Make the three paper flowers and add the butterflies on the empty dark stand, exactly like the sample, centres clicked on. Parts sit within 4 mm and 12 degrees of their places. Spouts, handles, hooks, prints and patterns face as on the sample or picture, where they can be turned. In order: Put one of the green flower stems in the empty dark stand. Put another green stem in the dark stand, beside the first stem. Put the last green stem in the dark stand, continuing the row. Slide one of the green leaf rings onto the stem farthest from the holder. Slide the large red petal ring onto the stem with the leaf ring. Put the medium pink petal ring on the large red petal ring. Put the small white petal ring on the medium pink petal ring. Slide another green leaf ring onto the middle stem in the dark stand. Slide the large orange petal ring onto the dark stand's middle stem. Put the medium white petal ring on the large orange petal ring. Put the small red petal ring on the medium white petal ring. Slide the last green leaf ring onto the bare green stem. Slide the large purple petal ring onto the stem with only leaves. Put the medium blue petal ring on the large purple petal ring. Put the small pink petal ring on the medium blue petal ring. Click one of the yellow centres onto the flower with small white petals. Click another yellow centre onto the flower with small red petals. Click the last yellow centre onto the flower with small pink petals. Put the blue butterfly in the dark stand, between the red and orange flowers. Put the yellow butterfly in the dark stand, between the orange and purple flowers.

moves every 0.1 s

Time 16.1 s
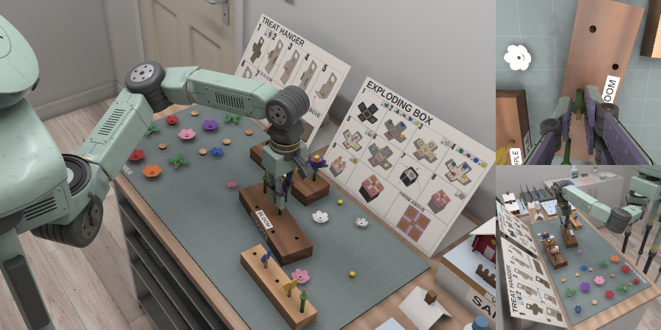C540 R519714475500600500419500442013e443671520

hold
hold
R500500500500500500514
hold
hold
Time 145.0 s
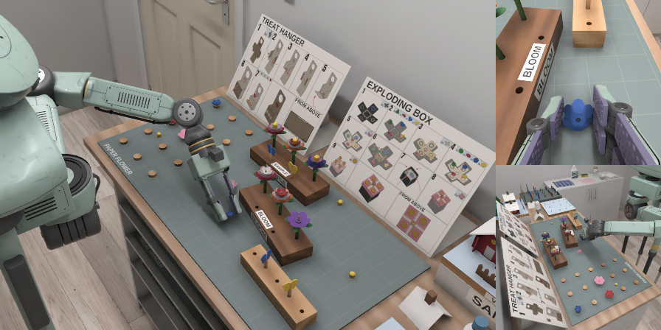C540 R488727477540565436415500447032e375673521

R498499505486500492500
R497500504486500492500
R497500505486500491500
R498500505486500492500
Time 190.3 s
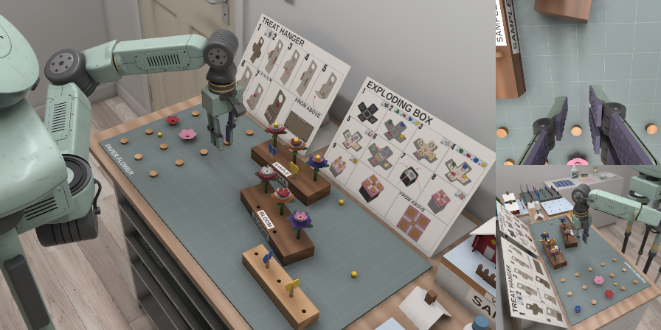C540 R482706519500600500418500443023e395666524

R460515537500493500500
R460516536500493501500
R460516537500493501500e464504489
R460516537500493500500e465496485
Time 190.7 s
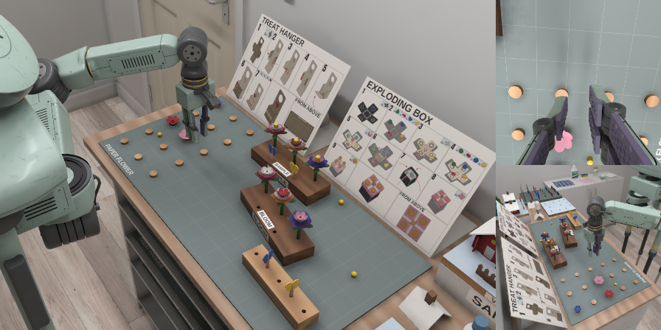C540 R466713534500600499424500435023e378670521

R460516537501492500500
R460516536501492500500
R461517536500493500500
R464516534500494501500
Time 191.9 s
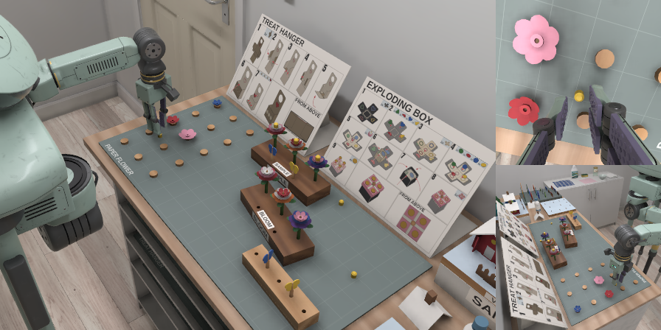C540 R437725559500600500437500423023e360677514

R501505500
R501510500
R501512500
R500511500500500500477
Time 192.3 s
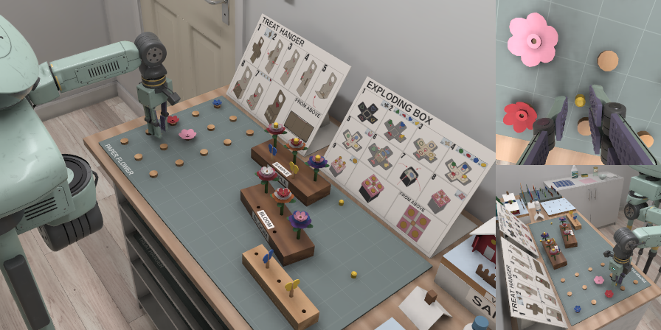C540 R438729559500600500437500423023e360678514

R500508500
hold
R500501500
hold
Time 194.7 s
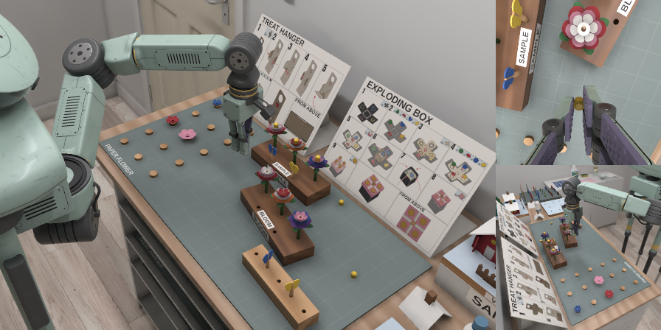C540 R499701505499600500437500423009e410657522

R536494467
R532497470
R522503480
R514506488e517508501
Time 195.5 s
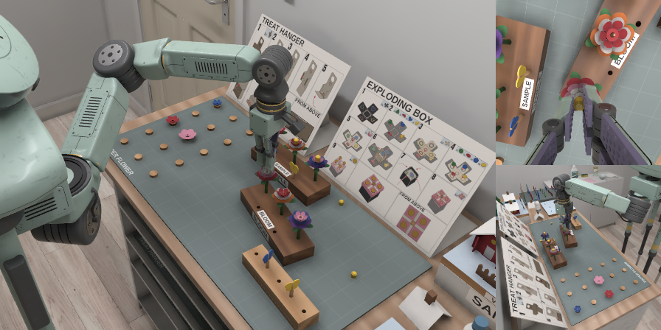C540 R512702493500600500437500423009e427657520

R499503500
R499507500
R500509500
R500508500
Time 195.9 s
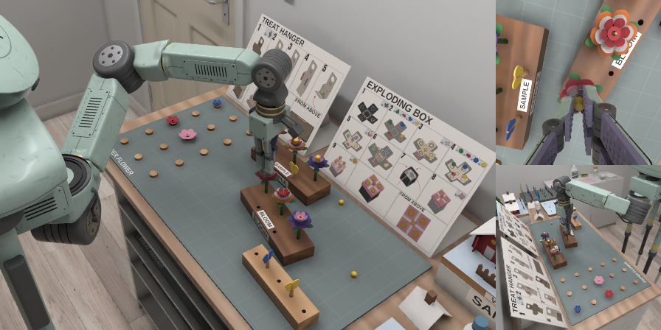C540 R511704493500600500437500423009e427658521

R500508500
R500508501
R500509501
R501511501
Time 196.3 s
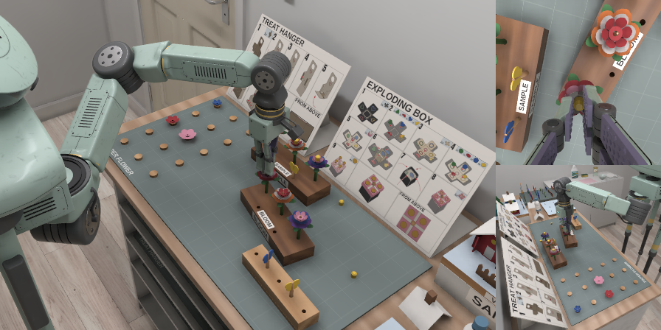C540 R511705493501600500437500423009e427659521

hold
hold
R500511501
hold
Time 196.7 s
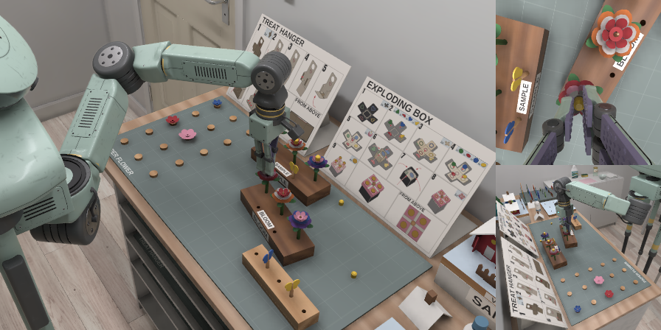C540 R512705493501600500437500423009e427659521

hold
hold
hold
hold
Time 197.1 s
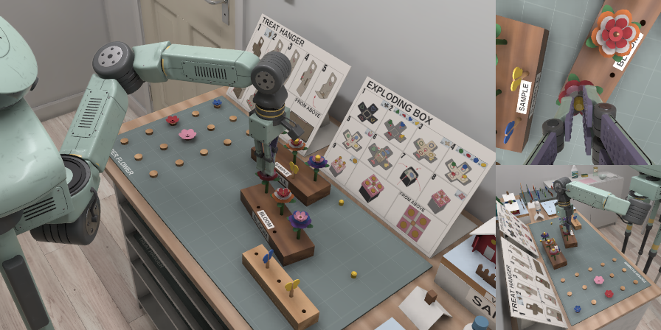C540 R512705493501600500437501423009e427659521

R500514501
R500516501
R500518501
R500520501
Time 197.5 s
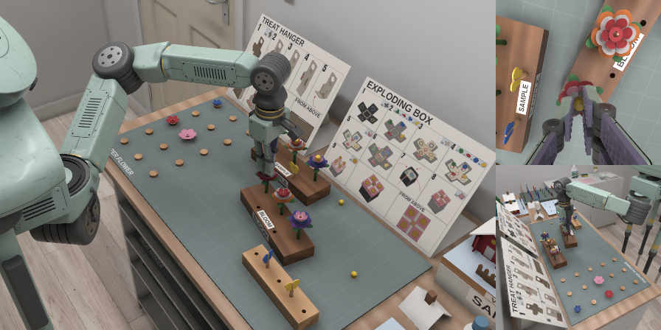C540 R512706493501600500437501423009e427659521

hold
R500519502
hold
hold
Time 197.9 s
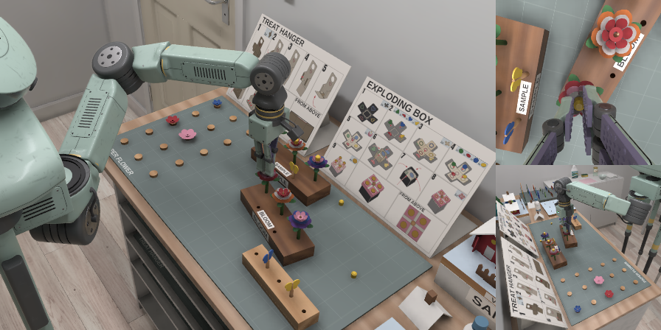C540 R512706493501600500437501423009e427659521

hold
hold
hold
hold
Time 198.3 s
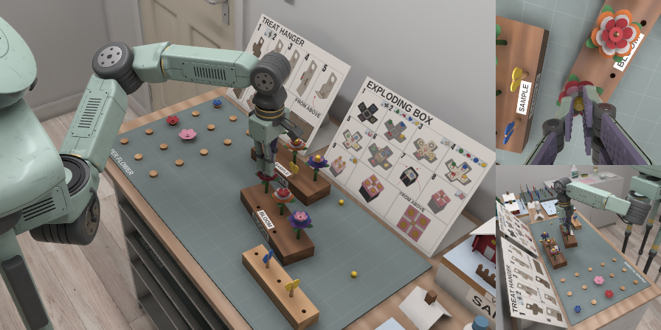C540 R512706493501600500437501423009e427659521

hold
hold
hold
hold
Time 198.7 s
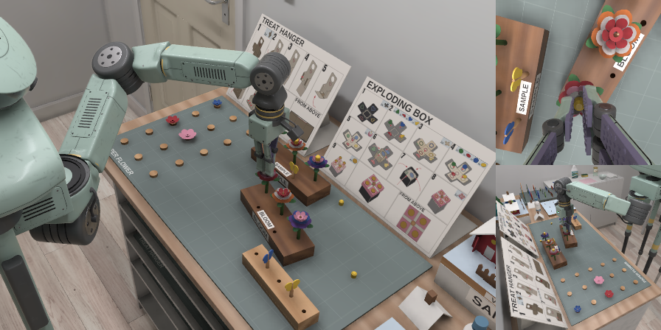C540 R512706493501600500437501423009e427659521

hold
hold
R500509501
R500501501500500502517
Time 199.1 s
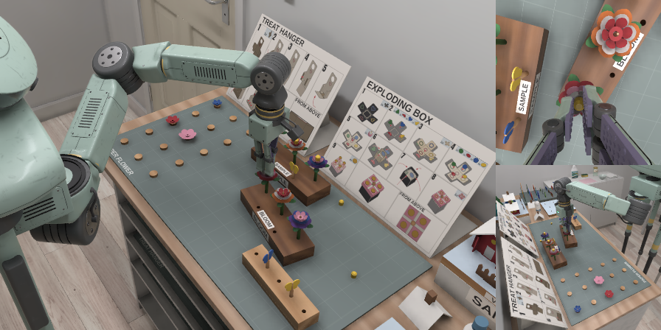C540 R512705493501600500437500423009e427659521

R500499501500500501500
hold
hold
hold
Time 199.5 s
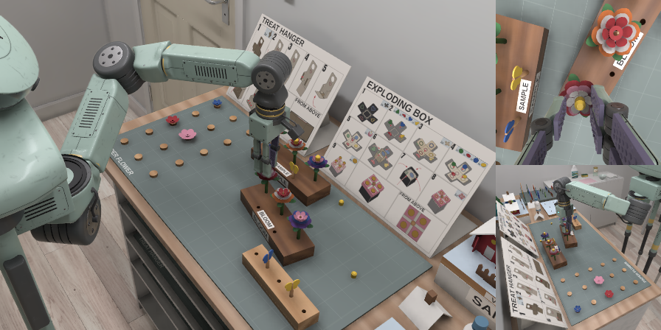C540 R511705493500600500437500423026e427659521

hold
R500499500
R502491500
R506483500500501500500
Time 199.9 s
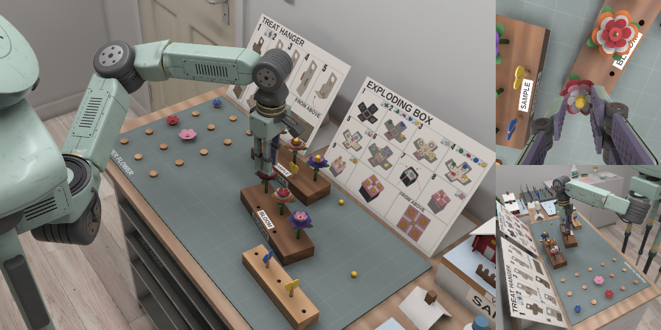C540 R512703493500600500437500423026e427658520

R521482499500503500500
R537487498500505500497
R551497498500506500500
R557505498500507500500
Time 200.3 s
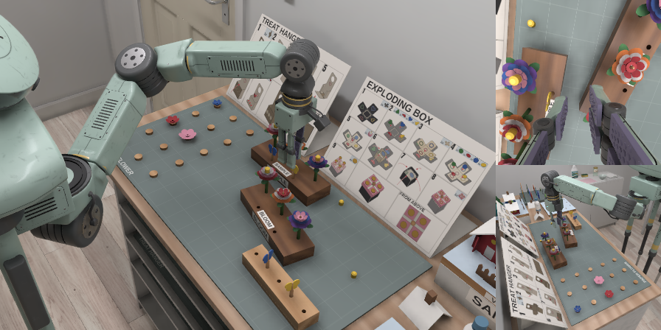C540 R528699493499600499431499427023e440657516

R558512498500507499500
R557518498501507499500
R551528499501507499500
R545536498501507499500
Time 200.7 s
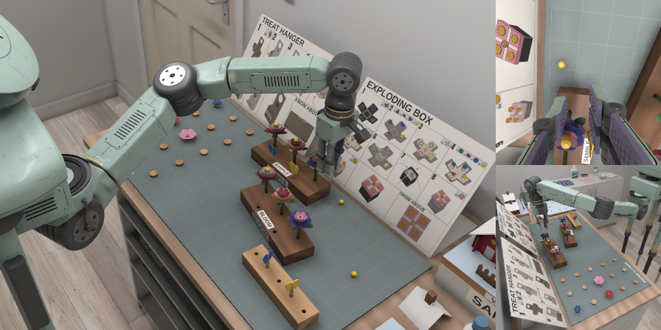C540 R550707492499600499424499435023e461663506

R532544499501506499500
R521546500501506499500
R511537501500505498500
R505524500500503498500
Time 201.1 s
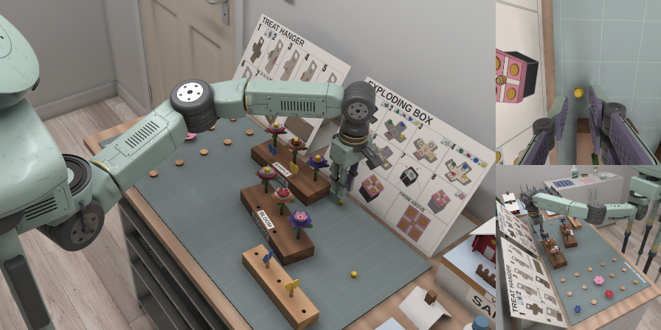C540 R558723492500600500419499441023e469672504

R501512500
R500505500
R499501501500500500500
hold
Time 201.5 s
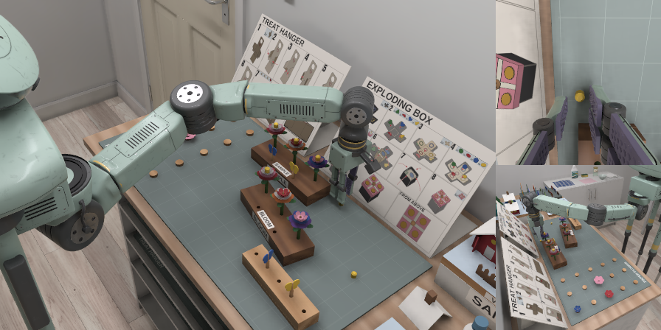C540 R558725492500600500419500441023e469674504

R500500500
hold
R500503499
R500508499
R500511500
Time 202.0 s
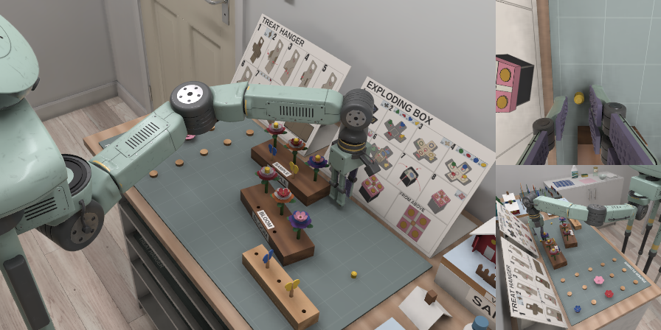C540 R558727492500600500419500441023e469674505

R500512500
R500509500500500500477
R500506500
hold
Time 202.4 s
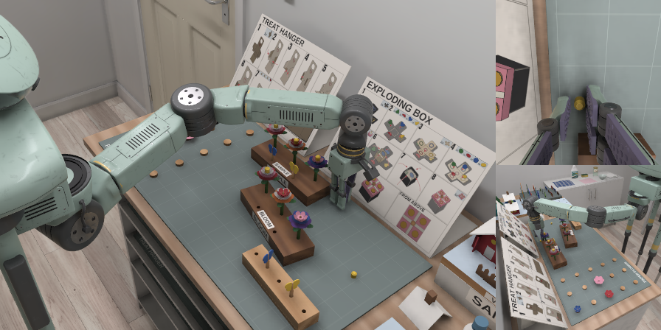C540 R558731492500600500419500441013e469676505

hold
hold
hold
R499494499
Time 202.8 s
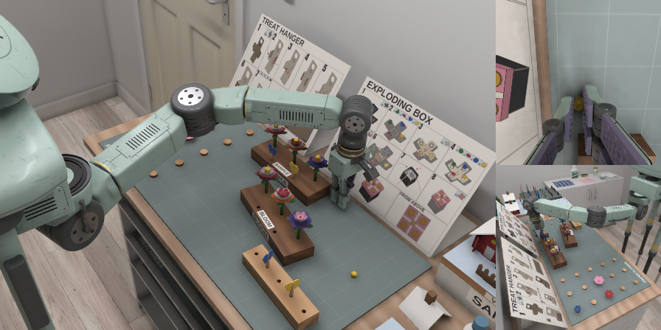C540 R558731492500600500419500441009e469676505

R496484498
R488472495
R476464490
R465462485
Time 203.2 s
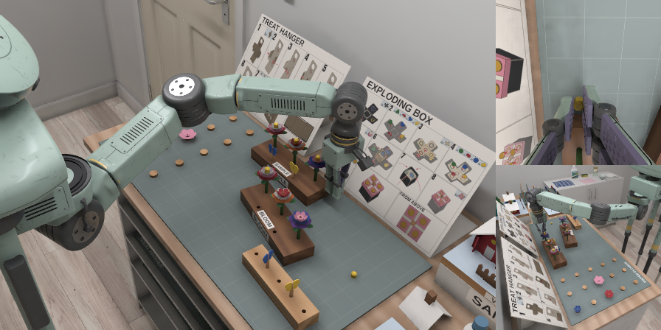C540 R551719489501600500419501441009e465671507

R458462482
R456466480
R455469479
R455473480
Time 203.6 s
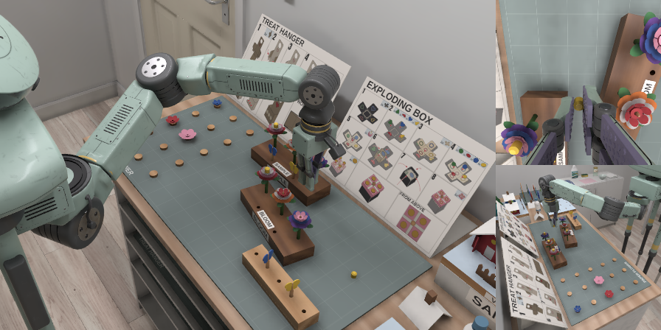C540 R533705480501600501419501441009e451661512

R457479481
R464488484
R477499490
R489505495
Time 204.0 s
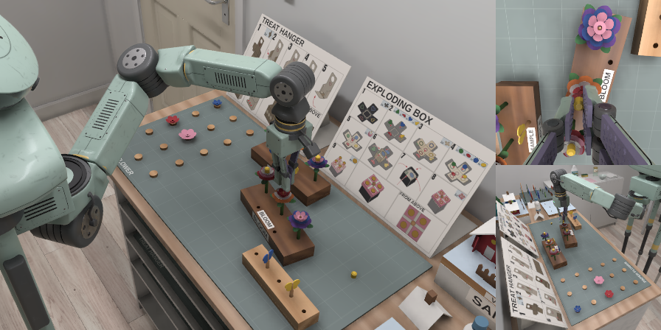C540 R520701475500600501419501441009e442657515

R496505498
hold
hold
hold
R500503499
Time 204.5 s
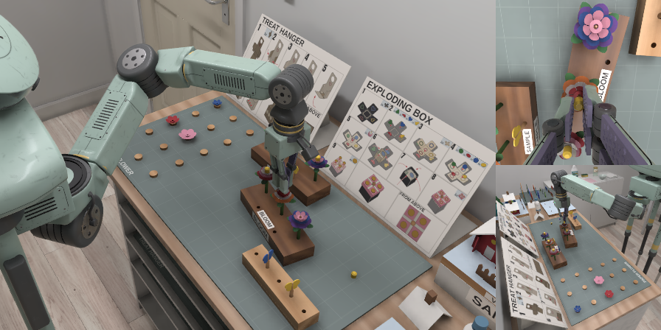C540 R520702474500600500419500441009e441657516

R500506499
R500509500
R500511500
R500511500
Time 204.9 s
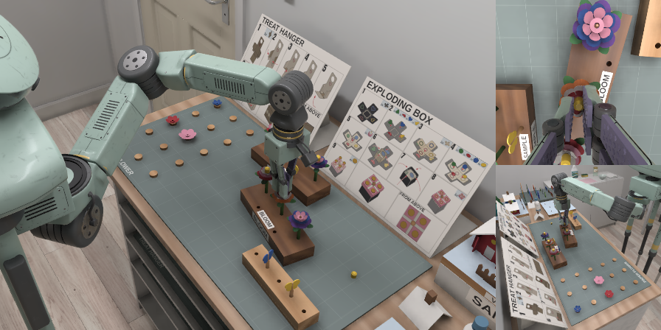C540 R520705474500600500419500441009e441659516

R500510501
R501514501
R501517502
R501518501
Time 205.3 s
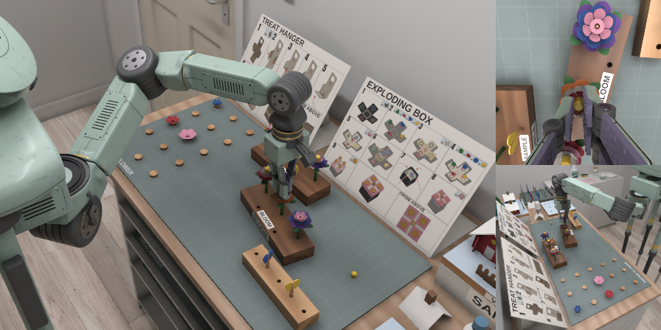C540 R520706474501600500419501441009e441659517

hold
hold
R500517502
hold
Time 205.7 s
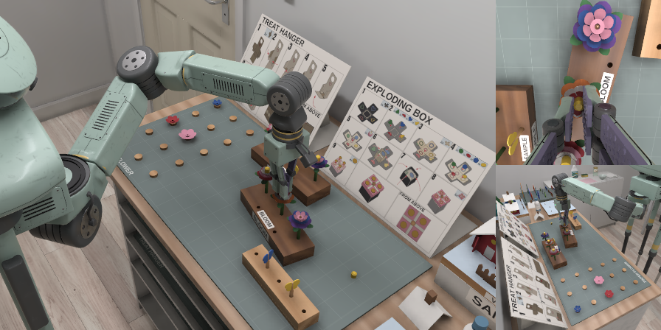C540 R520706474501600500419501441009e441659517

hold
hold
R500508501
R500501501500500501517
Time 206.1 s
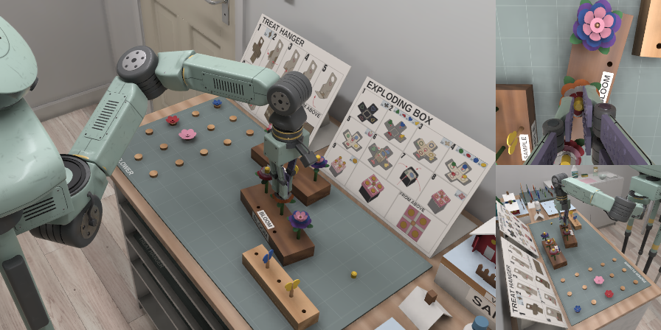C540 R520706474501600500419501441009e441659517

R501499501
hold
hold
hold
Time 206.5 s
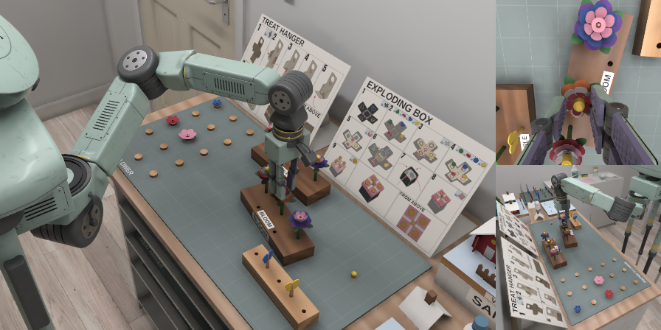C540 R520705474500600500419500441026e441659516

hold
R500498500
R500490499
R502480498
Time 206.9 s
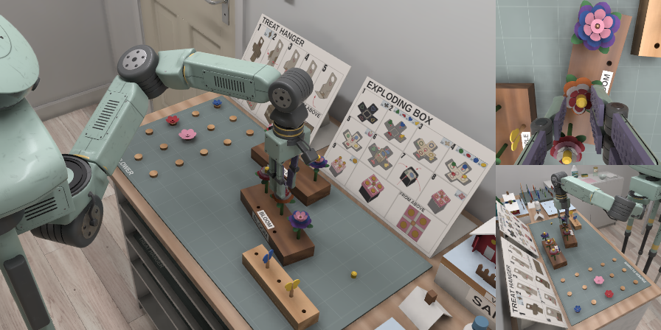C540 R520703474500600500419500441026e441658516

R509476491
R517480482
R527492472
R534504465500500500497
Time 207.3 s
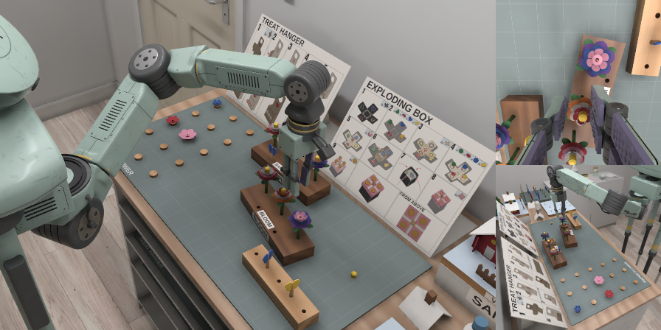C540 R529696466500600500419500441026e449654510

R537514462
R536519463500500500500
R535523463
R534526464
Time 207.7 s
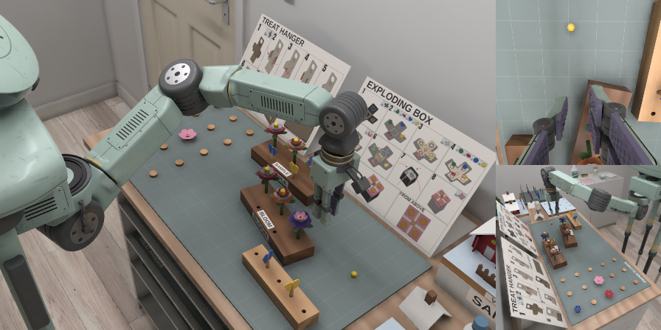C540 R544704451499600500419499441023e466657499

R533530465
R532533468
R526536474
R520537480
